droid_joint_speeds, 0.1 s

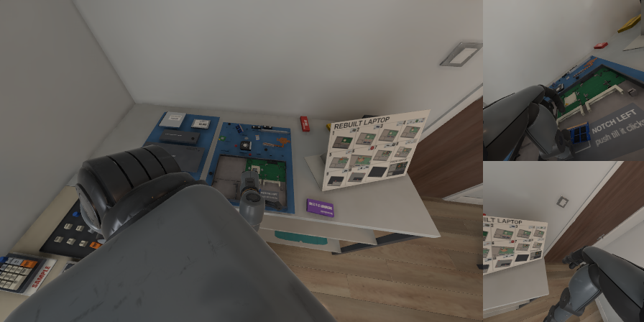R joints 59 74 -26 98 -108 88 -149, 582 -242 430, 0 0 -100, 100 0 0, 96, tips 17 -13 122, 29 106 123, 6 107 125, -18 107 121. L joints -28 29 -40 122 -51 -84 96, 347 260 39, 19 22 -96, -63 -72 -29, 19, tips 17 -22 107, 26 -70 109, 6 -44 75, -13 -40 67. Torso joints 737. Base. Head 48 55. Camera 99 53 661, 39 43 -82, 74 -68 0

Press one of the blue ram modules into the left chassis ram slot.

[0.01, 0.00, 0.00, 0.00, 0.00, 0.01, 0.00, 0.00, 0.000, 0.000, 0.000, 0.000, 0.000, 0.000, 0.000, 0.000, 0.000, 0.000, 0.000, 0.000, -0.20, 0.46, 0.05, 0.32, 0.30, 0.56, -0.25, 0.87, 0.000, 0.000, 0.000, 0.000, 0.000, 0.000, 0.000, 0.000, 0.000, 0.000, 0.000, 0.000, 0.000, 0.000, 0.000, 0.00, 0.00, 0.00]
